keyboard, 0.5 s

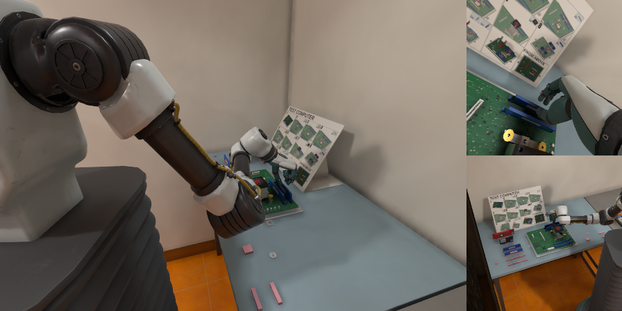R 169 430 704, 6 100 5, 98 -7 20, 13, tips 15 33 125, 24 61 125, 6 60 125, -10 41 61, -22 40 55. Base. Camera 510, -2 41 91, 100 6 0

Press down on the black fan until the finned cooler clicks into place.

> a1 r9 x1 index 0 -1 0 ring 0 0 4 little 0 0 3
